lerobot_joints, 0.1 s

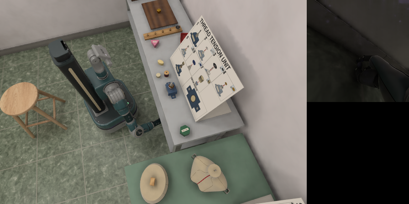R joints -2 38 -10 80 -6 -32 59, 518 -430 -9, 26 -11 -96, 86 -43 28, 0, tips 32 78 95, 29 112 121, 5 40 64, -10 38 58, -22 37 55. Torso joints 25. Base. Camera 0 -874 1690, 20 40 -89, 85 -52 -5
{"j1.pos": -2.4, "j2.pos": 38.1, "j3.pos": -9.8, "j4.pos": 80.1, "j5.pos": -6.2, "j6.pos": -31.8, "j7.pos": 58.6, "grip.pos": 0, "thumb_x.pos": 32.4, "thumb_y.pos": 77.8, "thumb_z.pos": 94.7, "index_x.pos": 29.2, "index_y.pos": 111.7, "index_z.pos": 120.7, "middle_x.pos": 5.3, "middle_y.pos": 40.5, "middle_z.pos": 63.9, "ring_x.pos": -9.9, "ring_y.pos": 37.6, "ring_z.pos": 58.3, "little_x.pos": -22.1, "little_y.pos": 37.3, "little_z.pos": 54.6, "t1.pos": 24.6, "forward.pos": 0.0, "left.pos": 0.0, "turn_left.pos": 0.0}

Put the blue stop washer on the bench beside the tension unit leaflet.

{"j1.pos": -5.7, "j2.pos": 38.2, "j3.pos": -8.4, "j4.pos": 82.9, "j5.pos": -7.1, "j6.pos": -32.4, "j7.pos": 59.3, "grip.pos": 0, "thumb_x.pos": 33.2, "thumb_y.pos": 78.4, "thumb_z.pos": 94.9, "index_x.pos": 28.6, "index_y.pos": 107.7, "index_z.pos": 122.3, "middle_x.pos": 5.3, "middle_y.pos": 40.1, "middle_z.pos": 64.1, "ring_x.pos": -10.0, "ring_y.pos": 37.7, "ring_z.pos": 58.9, "little_x.pos": -21.8, "little_y.pos": 37.2, "little_z.pos": 54.5, "t1.pos": 24.6, "forward.pos": -0.2, "left.pos": 0.0, "turn_left.pos": 0.0}
